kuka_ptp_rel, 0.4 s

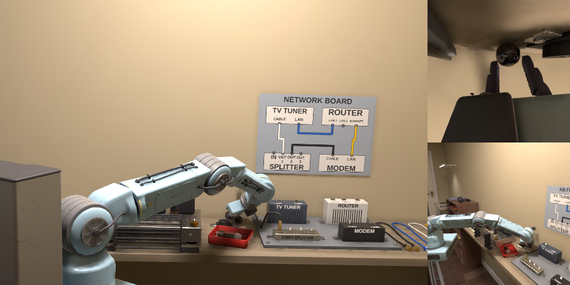R joints 18 76 19 40 18 61 62, 837 -31 33, 43 61 -67, -88 45 -15, 37. Torso joints 551. Base. Camera -660 -702 546, 88 46 -15, 47 -88 3

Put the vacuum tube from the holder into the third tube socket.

PTP_REL {A1 0.50, A2 0.08, A3 0.84, A4 2.06, A5 1.06, A6 -2.26, A7 -1.19}
